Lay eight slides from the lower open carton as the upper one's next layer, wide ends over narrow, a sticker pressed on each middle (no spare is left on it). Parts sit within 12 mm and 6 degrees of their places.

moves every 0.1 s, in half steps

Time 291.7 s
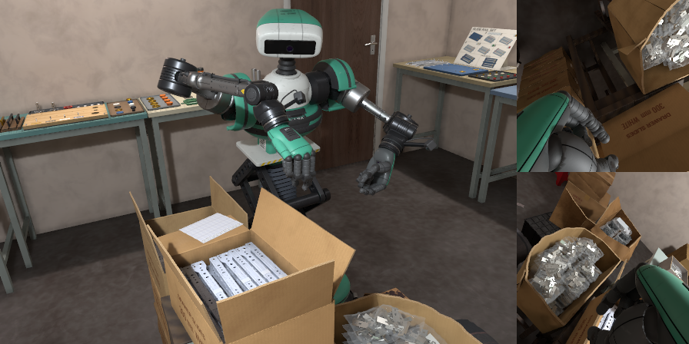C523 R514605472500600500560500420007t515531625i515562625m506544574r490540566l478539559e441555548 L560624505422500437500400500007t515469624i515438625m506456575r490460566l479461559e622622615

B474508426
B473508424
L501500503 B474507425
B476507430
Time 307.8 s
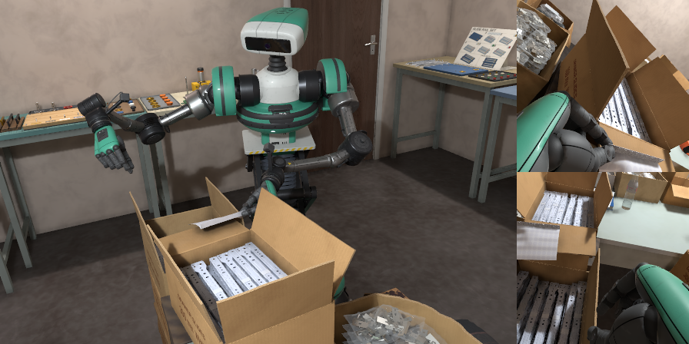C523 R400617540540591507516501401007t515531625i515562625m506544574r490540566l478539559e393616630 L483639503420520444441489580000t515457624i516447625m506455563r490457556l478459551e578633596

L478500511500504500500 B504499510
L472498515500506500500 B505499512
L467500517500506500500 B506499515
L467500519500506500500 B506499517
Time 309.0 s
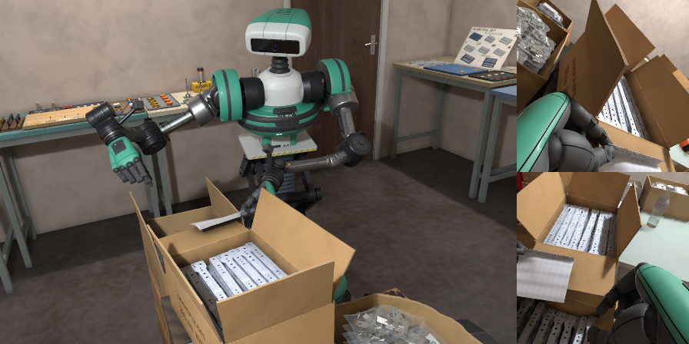C523 R421617514539591514531501405007t515531625i515562625m506544574r490540566l478539559e400616602 L482639503419521444442489580000t515457624i516447625m506455563r490457556l478459551e577634597

L449496529500510500500 B509499524
L449498529500510500500 B509498525
L449500529500510500500 B509498524
L450500527500510500500e482498497 B509498523
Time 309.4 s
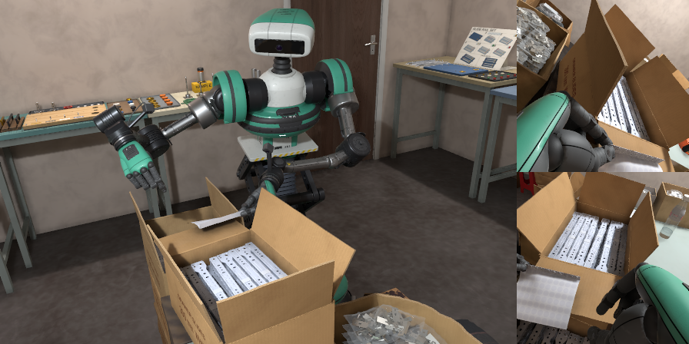C523 R432617504537591516538501408007t515531625i515562625m506544574r490540566l478539559e404616590 L482639503419520444442489580000t515457624i516447625m506455563r490457556l478459551e576635597

L451500526500510500500e483496495 B509499522
L455498525500510500500e482498497 B508499522
L457498526500508500500e483500500 B508499521
L460498525500508500500 B507499519
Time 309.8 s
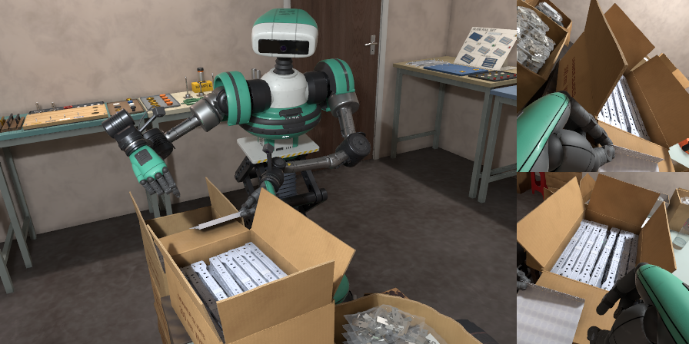C523 R442617496536591519544501410007t515531625i515562625m506544574r490540566l478539559e409616580 L482639503419521445442489580000t515457624i516447625m506455563r490457556l478459551e576634597

L461498521500508500500 B507499517
L467500517500506500500 B506499516
L472500517500506500500 B505499514
L477500514500506500500 B504499512
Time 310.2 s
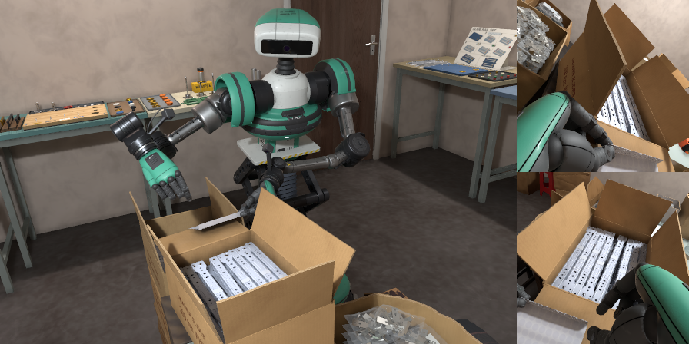C523 R450617490535591520548501412007t515531625i515562625m506544574r490540566l478539559e413616572 L482639503419521445442489581000t515457624i516447625m506455563r490457556l478459551e576635598

L480498513 B504499510
L483498510500502500500 B503500507
L489500506500502500500 B502500505
L494500504
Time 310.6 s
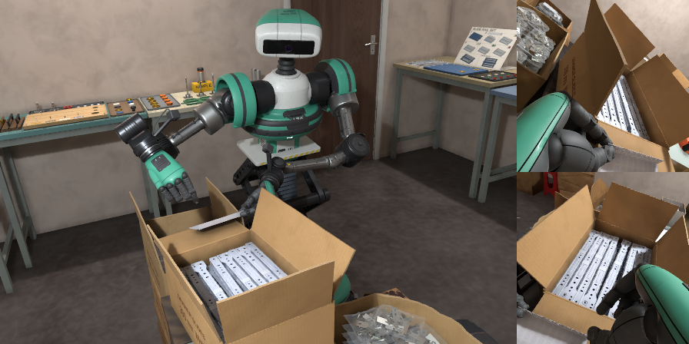C523 R454617487535591521550501413007t515531625i515562625m506544574r490540566l478539559e415616569 L482639503419521445442489581000t515457624i516447625m506455563r490457556l478459551e576635598

hold
hold
hold
hold
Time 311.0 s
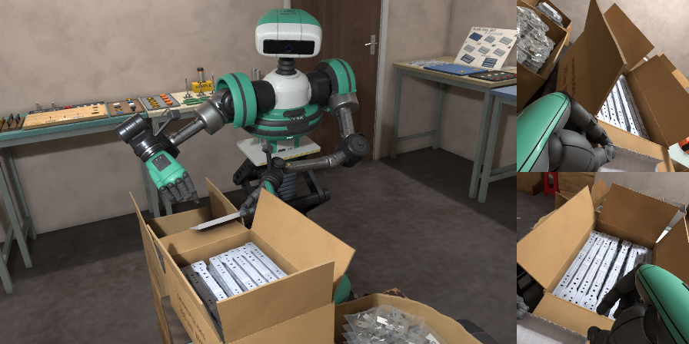C523 R454617487535591521550501414007t515531625i515562625m506544574r490540566l478539559e415616568 L482639503419521445442489581000t515457624i516447625m506455563r490457556l478459551e575635598

R500522500
R498544499501500498500
R499552497
R499546497501502498500
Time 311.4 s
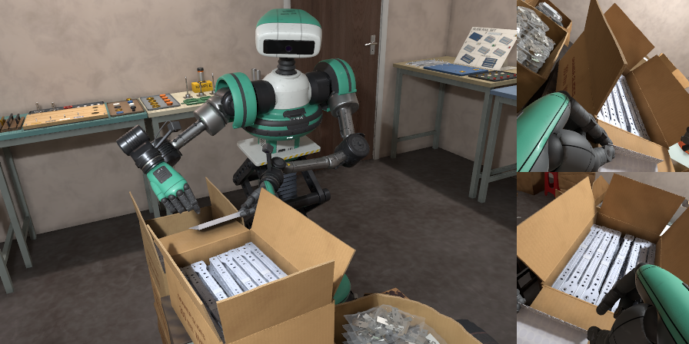C523 R454626487536591522550501413007t515531625i515562625m506544574r490540566l478539559e416620570 L482639503419521445442489581000t515457624i516447625m506455563r490457556l478459551e575635598

R500530500
hold
R500500500
hold
R500502500
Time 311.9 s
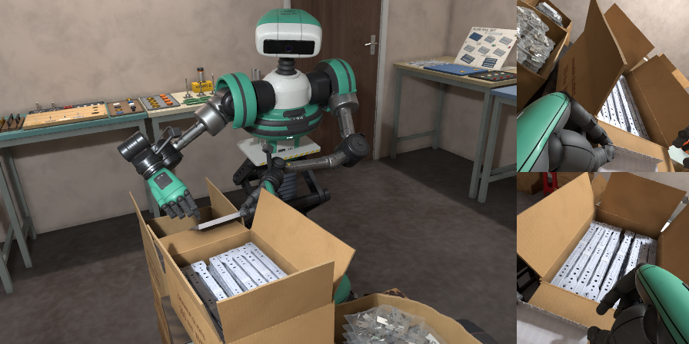C523 R454628486536591521549501413007t515531625i515562625m506544574r490540566l478539559e417622571 L482639503419521445442489581000t515457624i516447625m506455563r490457556l478459551e575635598

R504522501
R507540503
R510544506
R510534506
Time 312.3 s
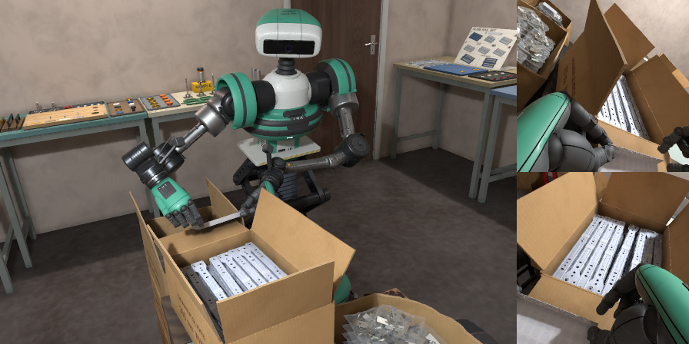C523 R455636487536591522550501413007t515531625i515562625m506544574r490540566l478539559e418625573 L482639503419521445442489581000t515457624i516447625m506455563r490457556l478459551e575635598

R507518505
hold
R500500500
hold
Rt500504500i500498500
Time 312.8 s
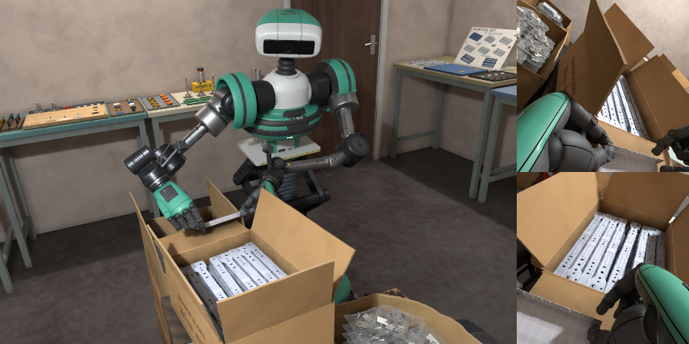C523 R456637487536591521550501413006t515531625i515562625m506544574r490540566l478539559e418627574 L482639503419521445442489581000t515457624i516447625m506455563r490457556l478459551e575635598

Rt500506500i500496500
Rt500506500
Rt500506500i501496500
Rt500505500i501496500
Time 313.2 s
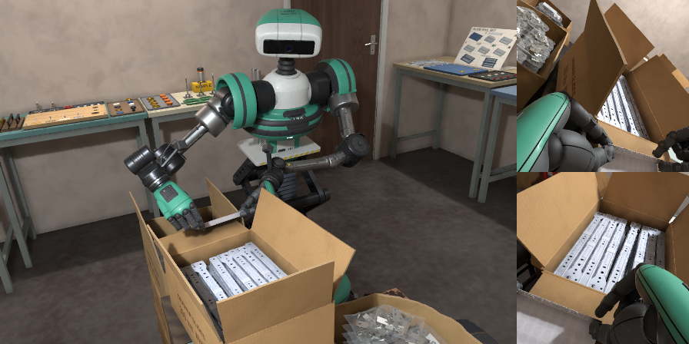C523 R456637487536591521550501413000t515539625i516558625m506544574r490540566l478539559e418627574 L482639503419521445442489581000t515457624i516447625m506455563r490457556l478459551e575635598

Rt500505499i501496500
Ri500496500
Rt500503500i500496500
Rt500501500i500499500
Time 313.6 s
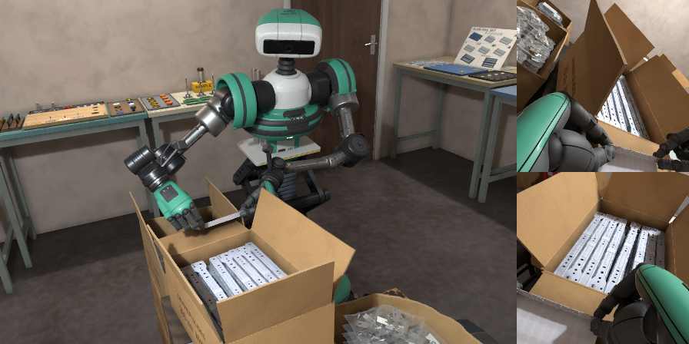C523 R456637487536591521550501413000t515541625i516554626m506544574r490540566l478539559e418627574 L482639503419521445442489581000t515457624i516447625m506455563r490457556l478459551e575635598

Rt501506498i501495498m500500499r500500499
Rt501511496i501491496m500500497r500500497l501500497
Ri502490496
Rt501510496m500500497r500500497
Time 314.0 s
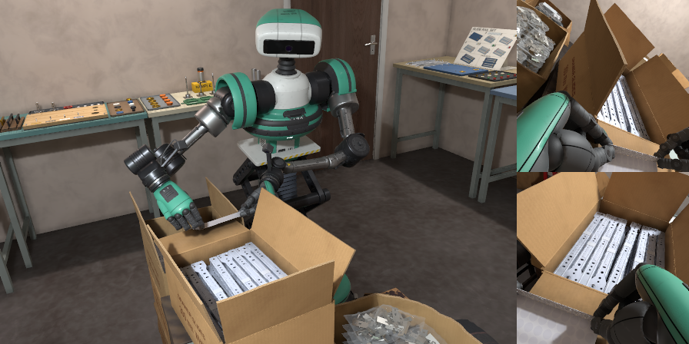C523 R456637487536591521550501413000t515543624i517554625m506544572r490540563l479539557e418627574 L482639503419521445442489581000t515457624i516447625m506455563r490457556l478459551e575635598

Rm500500497r500500497l501500498
Rm500500497l500500498
Rm500500497r500500497l500500498
Rm500500497r500500497l500500498
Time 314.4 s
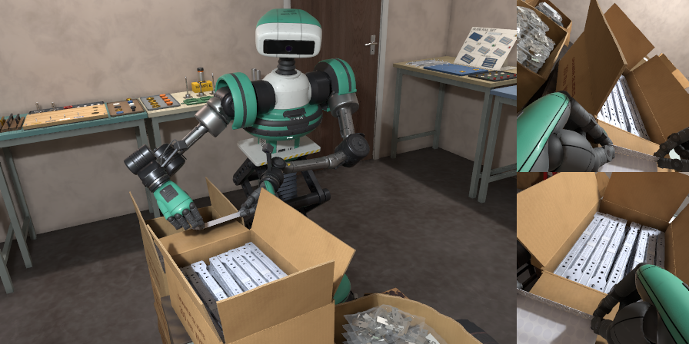C523 R456637487536591521549501413000t515543624i517554625m506544568r490540560l479539554e418627574 L482639503419521445442489581000t515457624i516447625m506455563r490457556l478459551e575635598

hold
Rm500500497r500501498l500501498
hold
R498498499m500500497r499501498
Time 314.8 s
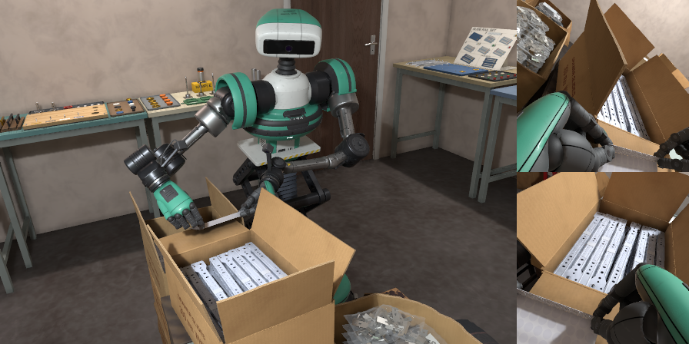C523 R456637487536591521549501413000t515543624i517554625m506544565r490541558l479540552e418627574 L482639503419521445442489581000t515457624i516447625m506455563r490457556l478459551e575635598

R493496497
R490494494m500501498r500501499l500501499
R488494493
R488492493500500500500
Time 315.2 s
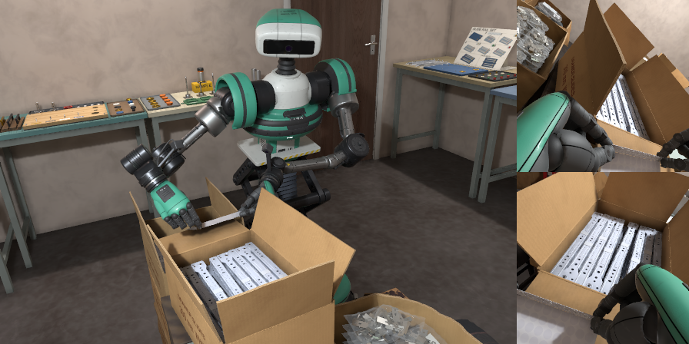C523 R454637486537591522550501413000t516543624i517554625m506545563r490542556l478541551e418626573 L482639503419520445442489581000t515457624i516447625m506455563r490457556l478459551e575635598

R488492493r499502499
R488494493
R488494493
R488492493
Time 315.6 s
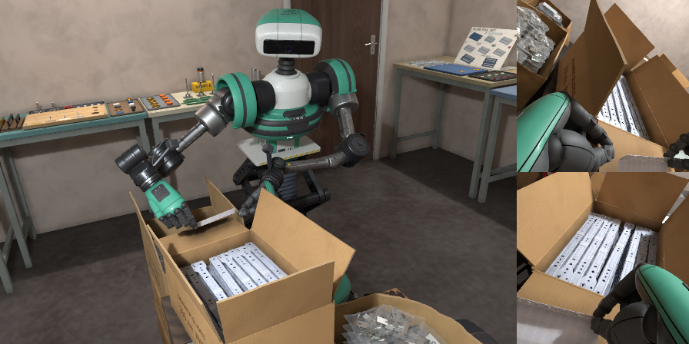C523 R452635485536591522550501413000t515543624i517554625m506545563r490543556l478541551e418624572 L482639503419521445442489581000t515457624i516447625m506455563r490457556l478459551e575635598

R488492493
R487492495
R488494493
R518494481500494504500
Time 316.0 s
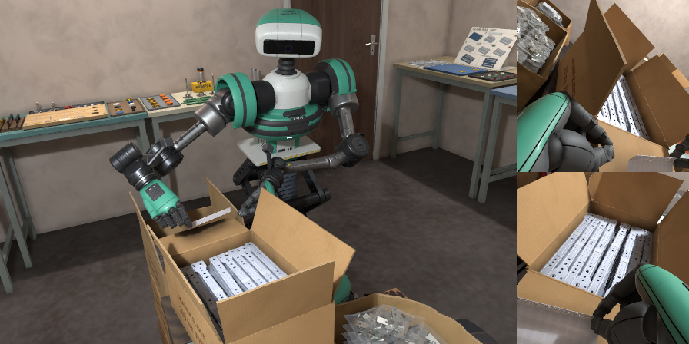C523 R449634483536591522550501413000t515543624i517554625m506545563r489543556l478541551e418622570 L482639503419521445442489581000t515457624i516447625m506455563r490457556l478459551e575635598

R555494470499486513500
R585490461496480520500
R602492455496478522500
R610494452494476521500
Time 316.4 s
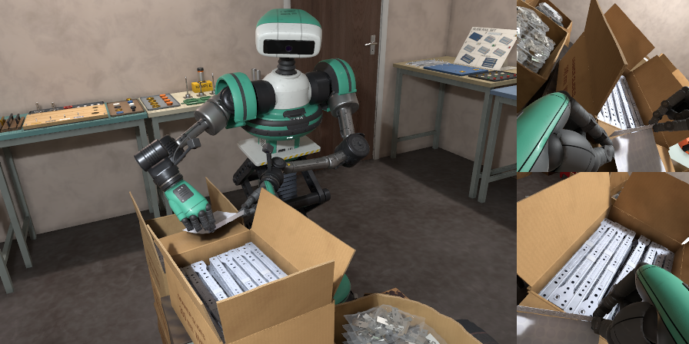C523 R466633474520595525562508422000t515543624i517554625m506545563r489543556l478541551e423615559 L482639503419521445442489580000t515457624i516447625m506455563r490457556l478459551e575635598

R615498449493476523500
R613506449491476522500
R608516451491478522500
R595524456493482519500
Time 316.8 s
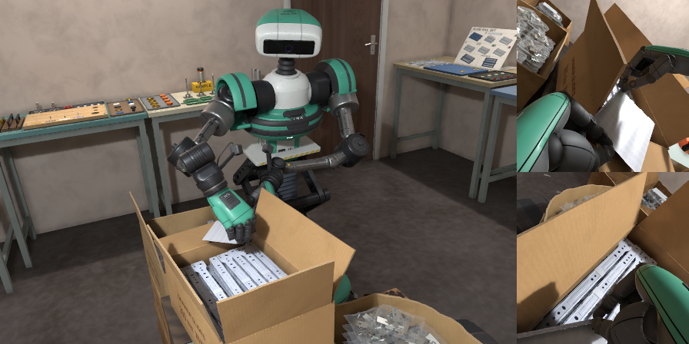C523 R488635464500597523572515433000t514543624i517554625m506545563r489543556l478541551e442612544 L482639503419520445442489581000t515457624i516447625m506455563r490457556l478459551e575635598

R578524462491484516500
R548518476494490510500t504509497i501490496
R521508491
hold
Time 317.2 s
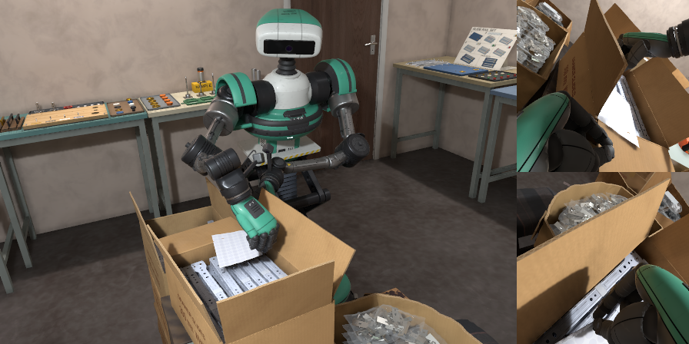C523 R496638459493598520575518437000t513543624i517553625m506545563r489543556l478541551e454610539 L482639503419520445442489581000t515457624i516447625m506455563r490457556l478459551e575635598

hold
R502500501498500499500
Rt507510497
hold
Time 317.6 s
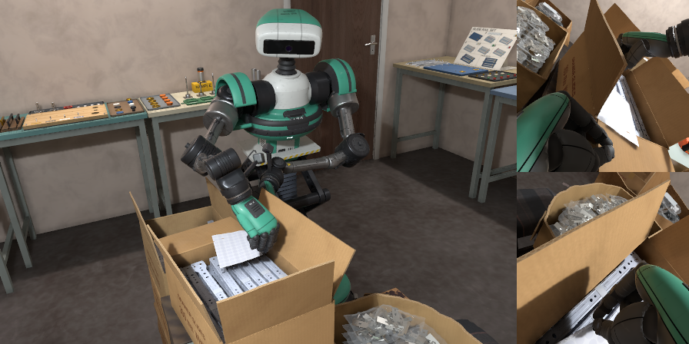C523 R496638459493598519575518437000t513543624i517553625m506545563r489543556l478541551e453610539 L482639503419521445442489581000t515457624i516447625m506455563r490457556l478459551e575635598

R500498500
hold
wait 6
R498498499
R483488500500506496500
